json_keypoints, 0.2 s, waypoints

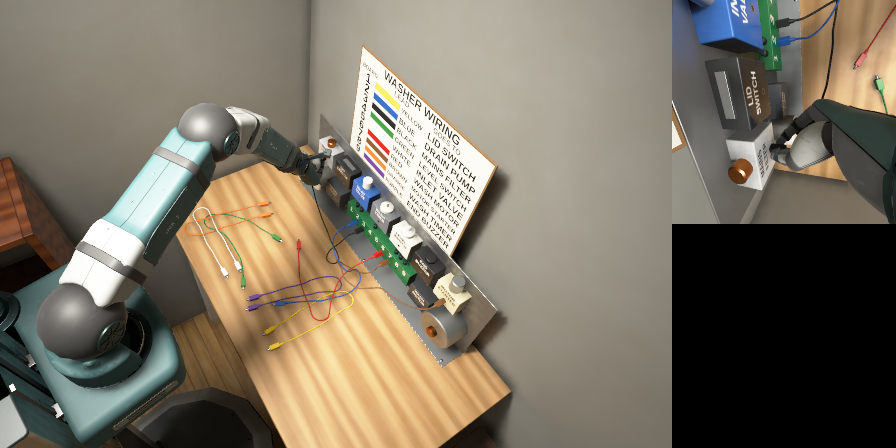R 758 246 187, 85 46 -25, -14 -26 -95, 0, tips 15 38 124, 17 59 125, 6 45 65. Base. Camera 110 -425 1134, 44 40 -80, 73 -68 7
{"arm": {"points": [655.9, 190.3, 217.9, 759.2, 248.5, 196.9, 756.3, 243.3, 177.8], "thumb": [14.8, 37.6, 123.6], "index": [16.6, 59.4, 125.3], "middle": [6.2, 44.6, 64.9]}, "base": [0.0, 0.0, 0.000]}

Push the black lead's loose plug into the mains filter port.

{"arm": {"points": [658.3, 188.7, 217.3, 761.9, 249.6, 203.3, 757.8, 241.4, 172.9], "thumb": [14.8, 28.6, 124.6], "index": [14.7, 65.4, 125.3], "middle": [6.2, 43.6, 72.9]}, "base": [-0.1, 0.0, -0.001]}
